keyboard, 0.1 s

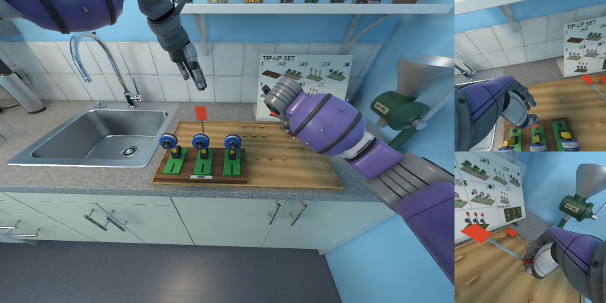R 234 334 445, 3 97 25, 96 -10 28, 7, tips 15 36 124, 23 57 125, 6 58 126, -10 41 57. L -74 160 438, 37 91 -20, 19 -29 -94, 16, tips 15 -31 124, 24 -62 125, 7 -62 125, -10 -40 66. Base. Head 2 44. Camera 426, 0 69 72, 100 0 0

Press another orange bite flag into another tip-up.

R> a11 r10 s7 i4 q5 l1 x7 L> d10 r2 w2 k4 q3 l4
